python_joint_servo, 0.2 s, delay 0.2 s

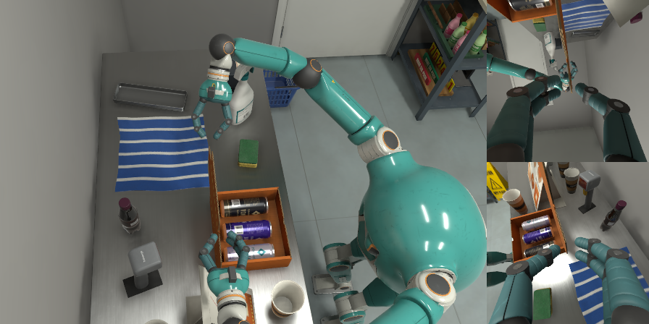R joints 140 73 -83 51 141 -91 37, 621 -246 283, 21 69 -69, 96 -28 0, 22, tips 0 -20 145, 12 19 146, -12 19 146. L joints 125 60 -58 51 -27 80 21, 624 89 326, 0 -97 -26, 98 -5 19, 22, tips 0 20 145, 12 -19 147, -12 -18 146. Torso joints 367. Base. Camera 698 478 1307, -13 -51 -85, -99 13 7
right.servo_j([2.444, 1.283, -1.446, 0.895, 2.455, -1.592, 0.643])
right.gripper.move(0.022)
right.move_thumb(0.000, -0.020, 0.145)
right.move_index(0.012, 0.019, 0.146)
right.move_middle(-0.012, 0.019, 0.146)
left.servo_j([2.174, 1.048, -1.017, 0.893, -0.467, 1.395, 0.366])
left.gripper.move(0.022)
left.move_thumb(0.000, 0.020, 0.145)
left.move_index(0.012, -0.019, 0.147)
left.move_middle(-0.012, -0.018, 0.146)
torso.move(0.367)
base.move(0.000, 0.000, 0.000)

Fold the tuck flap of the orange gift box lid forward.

right.servo_j([2.442, 1.282, -1.447, 0.896, 2.456, -1.591, 0.643])
left.servo_j([2.210, 0.992, -1.067, 0.912, -0.458, 1.319, 0.363])
left.move_index(0.012, -0.019, 0.146)
left.move_middle(-0.012, -0.019, 0.146)
base.move(0.000, 0.000, 0.001)
